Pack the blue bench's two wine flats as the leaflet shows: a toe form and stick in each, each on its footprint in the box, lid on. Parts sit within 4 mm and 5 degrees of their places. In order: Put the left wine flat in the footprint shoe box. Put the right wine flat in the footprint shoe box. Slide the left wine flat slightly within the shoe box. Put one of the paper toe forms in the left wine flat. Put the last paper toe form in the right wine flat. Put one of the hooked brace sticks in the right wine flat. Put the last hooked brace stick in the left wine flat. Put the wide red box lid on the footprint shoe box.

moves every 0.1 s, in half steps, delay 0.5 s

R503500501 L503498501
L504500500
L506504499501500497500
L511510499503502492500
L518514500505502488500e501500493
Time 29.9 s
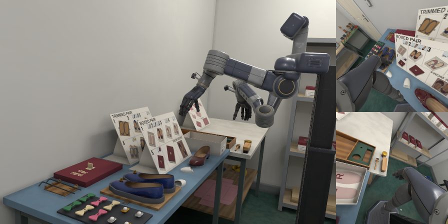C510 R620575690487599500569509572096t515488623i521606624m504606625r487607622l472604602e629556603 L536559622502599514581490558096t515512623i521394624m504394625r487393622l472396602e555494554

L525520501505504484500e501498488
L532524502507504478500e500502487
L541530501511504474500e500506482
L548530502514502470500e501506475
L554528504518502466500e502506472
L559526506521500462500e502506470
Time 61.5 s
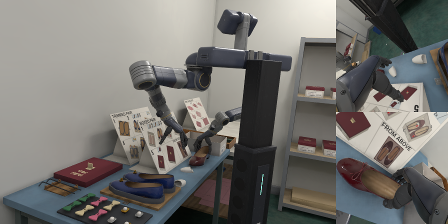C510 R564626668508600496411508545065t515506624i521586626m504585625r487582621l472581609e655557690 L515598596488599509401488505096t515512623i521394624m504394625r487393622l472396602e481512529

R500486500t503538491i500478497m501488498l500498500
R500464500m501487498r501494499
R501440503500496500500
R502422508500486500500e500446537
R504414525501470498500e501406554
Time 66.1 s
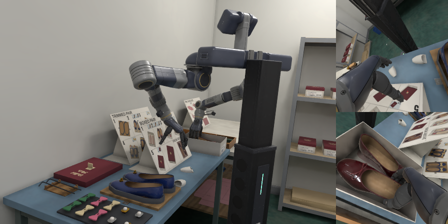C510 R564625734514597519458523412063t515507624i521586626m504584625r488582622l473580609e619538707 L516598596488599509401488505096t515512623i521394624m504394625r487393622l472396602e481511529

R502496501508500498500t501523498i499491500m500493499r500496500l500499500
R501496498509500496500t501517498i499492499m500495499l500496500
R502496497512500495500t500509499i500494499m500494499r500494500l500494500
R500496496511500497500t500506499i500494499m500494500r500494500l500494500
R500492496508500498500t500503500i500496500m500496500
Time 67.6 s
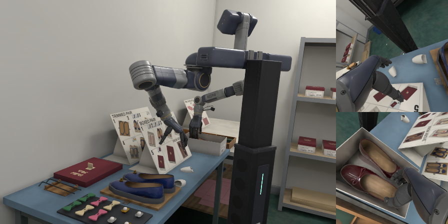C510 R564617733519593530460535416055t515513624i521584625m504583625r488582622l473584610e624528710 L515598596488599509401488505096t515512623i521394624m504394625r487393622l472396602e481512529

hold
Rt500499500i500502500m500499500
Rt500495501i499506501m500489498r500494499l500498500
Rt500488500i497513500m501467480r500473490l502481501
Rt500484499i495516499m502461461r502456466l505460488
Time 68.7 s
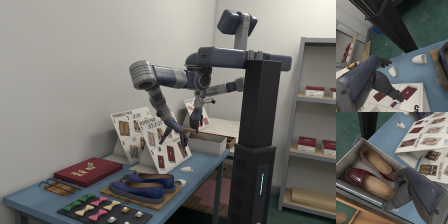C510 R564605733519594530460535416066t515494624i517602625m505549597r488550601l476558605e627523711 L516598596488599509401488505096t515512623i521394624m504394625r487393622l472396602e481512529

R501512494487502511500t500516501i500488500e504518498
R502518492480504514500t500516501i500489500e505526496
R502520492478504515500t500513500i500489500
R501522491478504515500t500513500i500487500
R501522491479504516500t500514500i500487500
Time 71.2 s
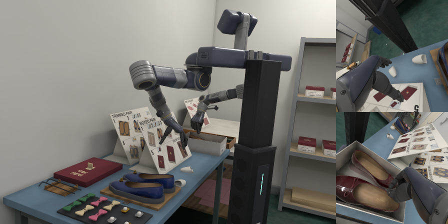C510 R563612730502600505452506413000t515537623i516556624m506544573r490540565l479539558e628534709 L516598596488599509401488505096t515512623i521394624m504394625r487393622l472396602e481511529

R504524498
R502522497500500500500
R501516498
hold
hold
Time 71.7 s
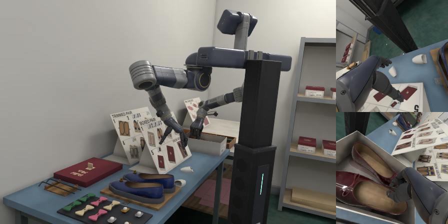C510 R563623729503600505452505413004t515533624i516560626m506544574r490540566l478539559e624540707 L515598596488599509401488505096t515512623i521394624m504394625r487393622l472396602e481512529

Rt500501500i500499500
Rt500505500i500495500
hold
Rt500505500i501494500
Rt500504500i500499500
Rt500504500
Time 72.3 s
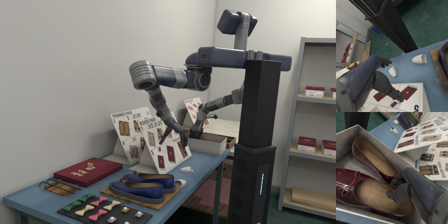C510 R563627729503600505452505412004t515533624i516560626m506544574r490540566l478539559e621543706 L515598596488599509401488505096t515512623i521394624m504394625r487393622l472396602e481511529

R503500499t500504500
R502500497500498500500t500502499i501494498
R501500491500496500500t501505498i502489497m500500498r500501498l501500499
R499500490500496500500t501509496i502485495m500500497r500500497l501500497
Rt501512496i502488496m500500497
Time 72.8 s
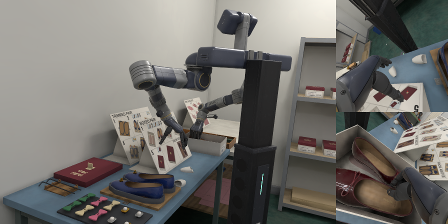C510 R563627729503600505452505413000t515539624i516557626m506544574r490540566l478539559e622543706 L515598596488599509401488505096t515512623i521394624m504394625r487393622l472396602e481511529

R502498497500498500500t501513495m500500497r500500497
Rm500500497r500500497l500500498
Rt501512496m500500497
Rt501506498i501495498m500500499r500500499
Rt500499500i500499500m500500502r500500502l500500501
Rt500498500i500501500r500500502
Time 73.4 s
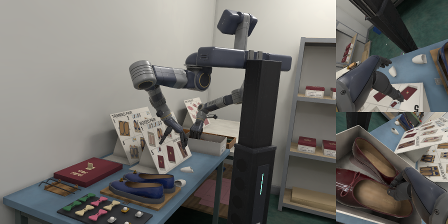C510 R562627728503600505454505412000t515539624i516553625m506544572r490540564l479540558e621543706 L515598596488599509401488505096t515512623i521394624m504394625r487393622l472396602e481511529

Rt500497500i500503500
Rt500496500i500504499
Rt500496500i499506500m500500501r500500501l501500501
Ri499504500m500500502r500500502l500500502
Rm500500502
Ri500501500m500500502r500500502l500500502
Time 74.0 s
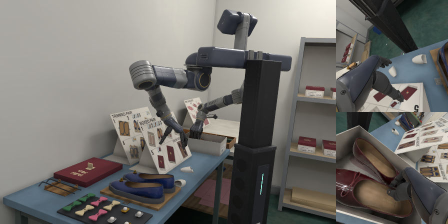C510 R563627728503600505454505411000t515537624i516555626m506544570r490540563l479540556e621543706 L516598596488599509401488505096t515512623i521394624m504394625r487393622l472396602e481511529

Rm500500502
hold
hold
R501490498
R501478498
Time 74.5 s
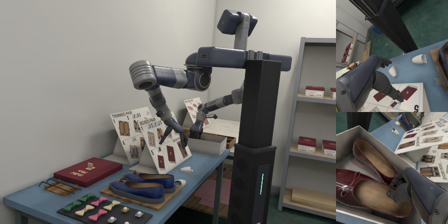C510 R563627728503600505454505411004t515533624i516560625m506544573r490540565l478539559e621542706 L516598596488599509401488505096t515512623i521394624m504394625r487393622l472396602e481511529

R503462499
R503448499e519470511
R514442487500504500500e539464513
R533442471501508498500
R552454454503510499500
R567472440503514499500e606480485
R574484432501516498500e605482475
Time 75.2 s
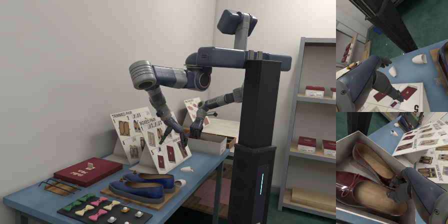C510 R562621728503600505454506411004t515533624i516560625m506544574r490540566l479539559e624540707 L515598596488599509401488505096t515512623i521394624m504394625r487393622l472396602e481511529

R572488431502516497500e597482468
R559496442503514499500e575486470
R543506458501510498500e552496474
R526508476e524502486
R509504489500502500500
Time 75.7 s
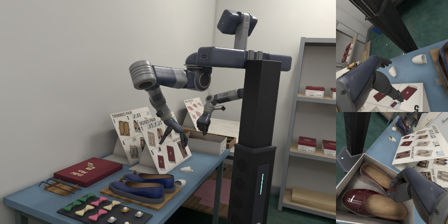C510 R572610719504600507447508415004t515533624i516560625m506544574r490540566l479539559e645532707 L516598596488599509401488505096t515512623i521394624m504394625r487393622l472396602e481511529

hold
hold
R501502498
R501518498
R501536498
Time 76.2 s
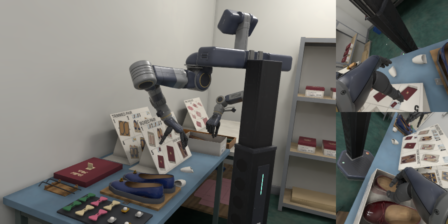C510 R587610706507599508439511422004t515533624i516560625m506544574r490540566l479539559e663529699 L516598596488599509401488505096t515512623i521394624m504394625r487393622l472396602e481512529

R500546500
R501546498
R501536498e488518500
R501526498500500500500e489510503
R501522498
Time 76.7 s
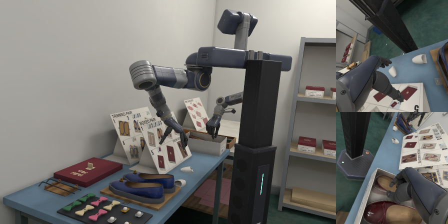C510 R587613706506599508438511422004t515533624i516560625m506544574r490540566l479539559e663530699 L516598596488599509401488505096t515512623i521394624m504394625r487393622l472396602e481512529

R501520498
R501512498
hold
hold
hold
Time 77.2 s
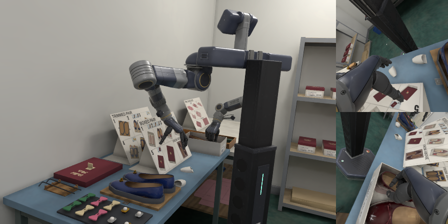C510 R586623706507599508438510422004t515533624i516560625m506544574r490540566l479539559e660536699 L516598596488599509401488505096t515512623i521394624m504394625r487393622l472396602e481511529

Rt500505500i500496500
hold
Rt500505500i500495500
Rt500505500i500500499
Rt500505500i500501500
Rt500503500
Rt500503499i501494499
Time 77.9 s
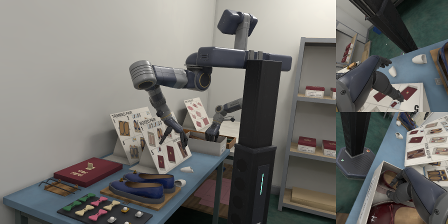C510 R586626706507599508438510422003t515533624i516560625m506544574r490540566l479539559e660538698 L516598596488599509401488505096t515512623i521394624m504394625r487393622l472396602e481512529

Rt501507497i502489497m500500497r500501498l500500498
Rt501510496i502486496r500500497
Rt501511496i502488496m500500497l501500497
R503498502500498500500m500500497r500500497
R504498505500496500500t501512496m500500497r500500497l501501498
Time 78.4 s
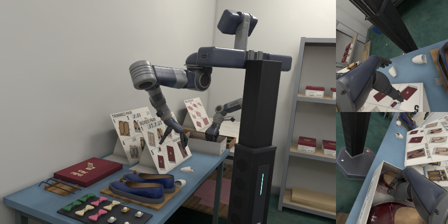C510 R587625706507599508438511422000t515540625i516559626m506544574r490540566l479539559e660538698 L516598596488599509401488505096t515512623i521394624m504394625r487393622l472396602e481512529

R506498506500494500500m500500497l500500498
R506498506500492500500m500500497r500500497l500500498
R507498508500492500500
R508498507500494500500m500500497r500501497l500501498
R506500506500494500500
R506500506500494500500t502512496m500500497l500501498
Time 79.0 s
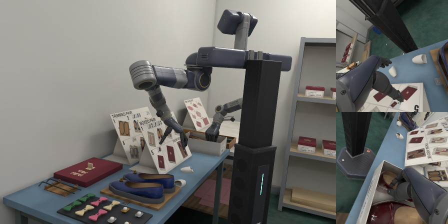C510 R587625707507599508440510421000t515540624i516556626m506544570r490540562l479540556e659538699 L516598596488599509401488505096t515512623i521394624m504394625r487393622l472396602e481512529

R506498506500494500500r499501498l500501498
hold
hold
Rm500501499r500502499
hold
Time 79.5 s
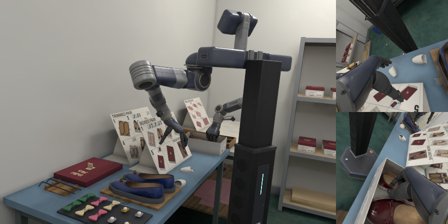C510 R588625709506599508445510417000t515540624i516556626m507544566r490541558l479541553e658538699 L516598596488599509401488505096t515512623i521394624m504394625r487393622l472396602e481512529

Rt501506498i501494498r500501500
Rt500501500i500499500m500499501r500499500
Rt500498500i500501500
Rt500497500i500503500r500499500
Rt500496500i499504500
hold
Rt500496500i499502500m500500502r500499502l500499501
Rr500499503l501497503
Rm500499507r500499507l501498505
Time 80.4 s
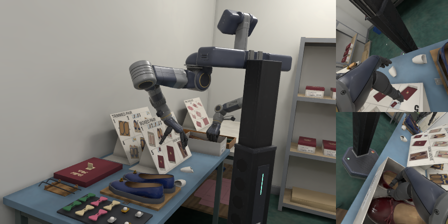C510 R589625710506599508447510416000t515539625i516557626m507545563r490542556l478542551e658538699 L516598596488599509401488505096t515512623i521394624m504394625r487393622l472396602e481512529

Rm500500505
Ri500499500m500500504
Rm500500502r500500502l500500502
Rm500500502r500500502
Rr500500502l500500502
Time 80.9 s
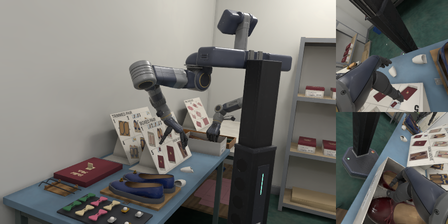C510 R589625710506599508447510416004t515534625i516561626m507544565r490541557l478540552e658538699 L516598596488599509401488505096t515512623i521394624m504394625r487393622l472396602e481512529

R501492498m499500502r500500502l500500502
R501476498m499500502
R501458498l500500502e509472505
R501442498m500500501e510464506
R501436498e511464504
R501440498e510468503
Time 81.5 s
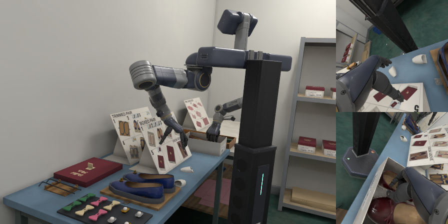C510 R589625710506599508447510416004t515533625i516560626m507544572r490540565l479539558e658538699 L516598596488599509401488505096t515512623i521394624m504394625r487393622l472396602e481512529

R501456498e509478501
R501480498e502490501
hold
hold
hold
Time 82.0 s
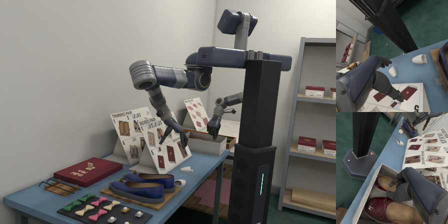C510 R589612710506599509447510416004t515533625i516560626m506543574r490540566l478539560e661531700 L516598596488599509401488505096t515512623i521394624m504394625r487393622l472396602e481511529

R501476498
R501452498
R503432499e512464500
R501424498e512456500
R501432498e503462502
R501450498e502474501
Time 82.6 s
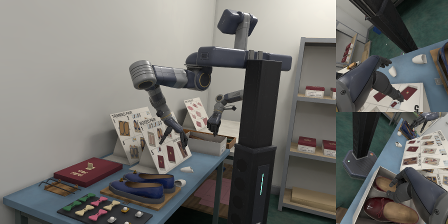C510 R589608710506599508447510416004t515533625i516560626m506543574r490540566l478539560e662528700 L516598596488599509401488505096t515512623i521394624m504394625r487393622l472396602e481511529

R501474498
R501492498
hold
hold
hold
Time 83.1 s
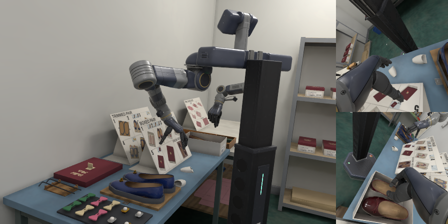C510 R589591710506599509447510416004t515533625i516560626m506543574r490540566l478539560e664519700 L516598596488599509401488505096t515512623i521394624m504394625r487393622l472396602e481511529

B501494502
B502483506
B503471511
R510502506 B504461515
B506452518
B507445520
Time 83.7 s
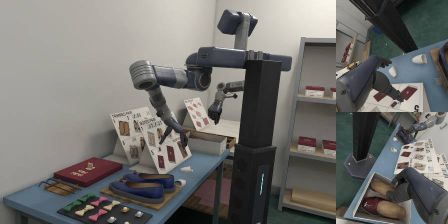C510 R589588710506599508447510416004t515533625i516560626m506543574r490540566l478539560e664517700 L516598596488599509401488505096t515512623i521394624m504394625r487393622l472396602e481512529

B507441522
B507440523
B507440523
B507443522
B507448520
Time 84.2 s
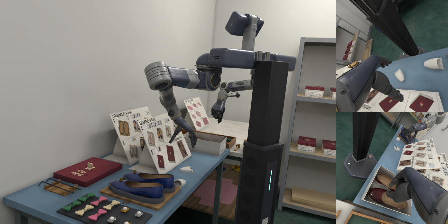C510 R598588723505599509451510413004t515533625i516560626m506543574r490540566l478539560e672518714 L531598605488599509401488500096t515512623i521394624m504394625r487393622l472396602e496512536

B506455517
B504464513
B502475509
B501487505
hold
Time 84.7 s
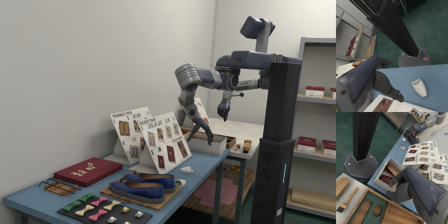C510 R610588745504600509459510409004t515533625i516560626m506543574r490540566l478539560e686517743 L554598622487599507401488492096t515512623i521394624m504394625r487393622l472396602e526512549

hold
hold
hold
hold
hold
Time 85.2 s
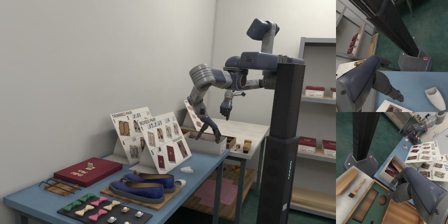C510 R616588755504600509462510408004t515533625i516560626m506543574r490540566l478539560e692517758 L564598630487599507402487488096t515512623i521394624m504394625r487393622l472396602e541511557

hold
hold
hold
hold
Li501500500r500508501l500502501
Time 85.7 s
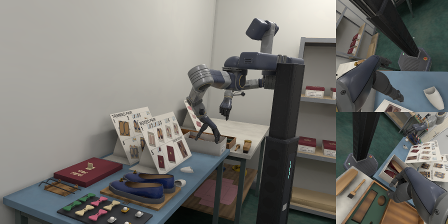C510 R615588755504599509463510408004t515533625i516560626m506543574r490540566l478539560e692517758 L563598630487599507401488488096t515512623i521394624m504394625r487393622l472396602e540512557

Li502500500m501500500r500538496l502520507
Lm502500500r502563471l505552498
Li502500500m502500500r502555450l507563471
Lr502529450l505543452
Lr501506474l503516462
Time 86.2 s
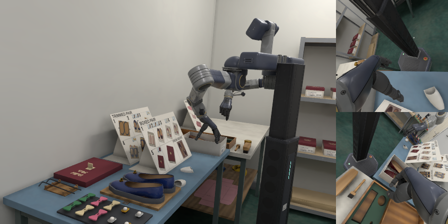C510 R615588754504599509463510408004t515533625i516560626m506543574r490540566l478539560e692517758 L563598629487599507401488488096t515512623i521394624m504394625r487393622l472396602e540512558

Ll500499482
Lr501500498l500499495
L491498492501500498500t500492501i500511501m500508500r500500496l500499496
L469496481501502496500t500488501i500515501m500512500
L446504468502504494500t500488501i500514500m500512500
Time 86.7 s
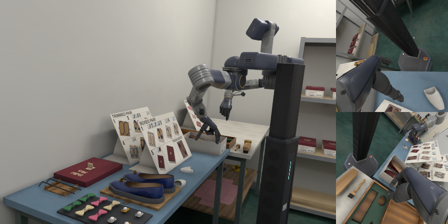C510 R615588754504599509463510408004t515533625i516560626m506543574r490540566l478539560e692517758 L563598630487599507401488488096t515512623i524395624m506394625r489460572l479462570e540512558

L425518455505508491500t500488500i500511500m500512500
L416540450505508488500t500494500i500505500m500511500e500522500
L420564456506508484500t500494500i500504500m500505500
L434578463506506484500t500498500i500501500m501500500
L452582473503504490500t500491500i500504500m500502500r500499499
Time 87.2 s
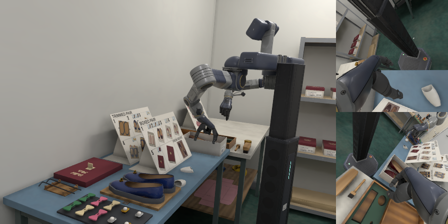C510 R615588755504599509462510408004t515533625i516560626m506543574r490540566l478539560e692517758 L558598627489599508401490489083t515503624i524407626m506403625r490460566l478461559e542511556

L470572480502504494500t500497500i500501500r500499500e481548523
L482556487t500493500i500504500m500504500e482532521
L491534492t500502500i500499500m500501500e491524514
L498514496e498512506
L501502498500500500500
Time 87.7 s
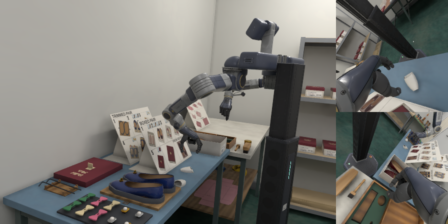C510 R615588755504599509462510408004t515533625i516560626m506543574r490540566l478539560e692517758 L539613616503599514400504495065t515494624i524415625m506412625r490460566l478461559e542520556

hold
Li500499500
L500508500
L502524501499500502500
L504536501
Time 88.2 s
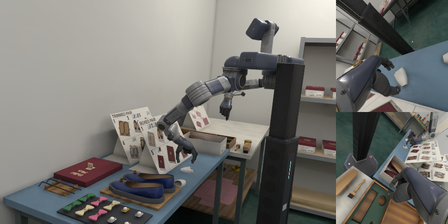C510 R615588754504599509462510408004t515533625i516560626m506543574r490540566l478539560e692517758 L535624614505599514400506496060t515491624i524416625m506416625r490459566l478461559e540529560

L503540500
L503536500
L503526500e493514512
L501516498
hold
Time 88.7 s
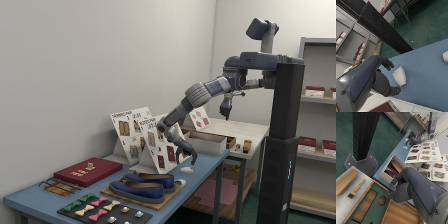C510 R615588754504599509462510408004t515533625i516560626m506543574r490540566l478539560e692517758 L535627614505599514400506496061t515491624i524415625m506415625r490459566l478461559e539531561

hold
Lt500495500i500504500m500504500
Li500505500m500505500
Li500505500m500505500
Lt500495500i500505500m500505500
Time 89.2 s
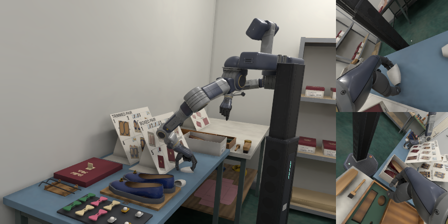C510 R615588754504599509463510408004t515533625i516560626m506543574r490540566l478539560e692517758 L535635614505599514400506496061t515491624i524415625m506415625r490459566l478461559e539536563

L503500500i500505500m500505500
Lt501495500i500505500m500505500
Lt501495500i500505500m500505500
Lt501500500i500505500m500505500
Lt501499500i500501500m500501500
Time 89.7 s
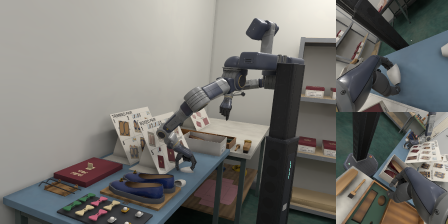C510 R615588754504599509463510408004t515533625i516560626m506543574r490540566l478539560e692517758 L535635614505599514400505496055t514490624i524420625m506420625r490459566l478461559e539536563

Lt501495500i500501500m500501500r500500499l501500499
L501498498m500500499r500500497l501500498
L501478498t501493500i500502500m500502499
L507456498r500500497l500500497
L532446493500502500500i500504500m500503500r500499497
L560446491498506499500e519458471
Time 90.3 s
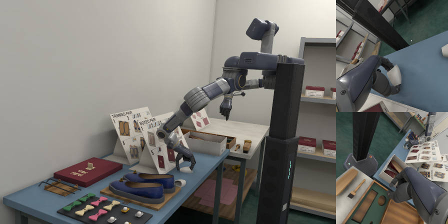C510 R615588754504599509463510408004t515533625i516560626m506543574r490540566l478539560e692517758 L535635614505599514400506496047t515488624i524426626m506426626r490459566l478461559e539536563

L584446503497508497500e512456479
L596446523495510496500
L595450549497512495500
L587458568497514495500e462504533
L577466583497514495500e441518558
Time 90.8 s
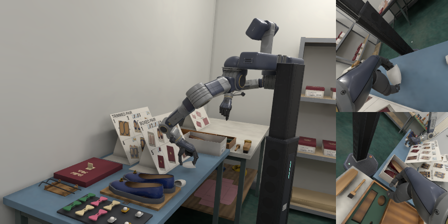C510 R615588754504599509463510408004t515533625i516560626m506543574r490540566l478539560e692517758 L539626614505599514400506498044t515486625i524426626m506427625r490459562l479460556e541531560

L570472593497514495500
L563478600497514495500
L556482605497512495500t499495499i499503499l500499499e439552616
L549484607500512494500e448544626
L541488610500512494500e462542635
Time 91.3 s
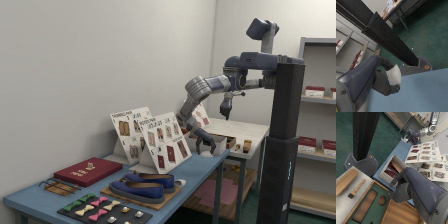C510 R615588754504599509462510408004t515533625i516560626m506543574r490540566l478539560e692517758 L564613625510599509401509509044t515486625i524426626m506428625r490459561l479461555e539525560

L532492614500512494500e478540638
L527494617500512494500e492532640
L517496616500514494500e505524637
L506498617500514494500e516516633
L493500617500512494500e523506624
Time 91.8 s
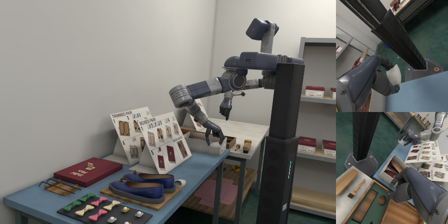C510 R615588755504599509463510408004t515533625i516560626m506543574r490540566l478539560e692517758 L579607653515599504403514521043t514486624i524426625m506428625r490459561l478460555e522536589

L480504614500512494500e533500616
L461506603500512497500e537496605
L447508588500510497500t502495500e539492590
L448506561501506496500e531492565
L457504532501504498500e522492539
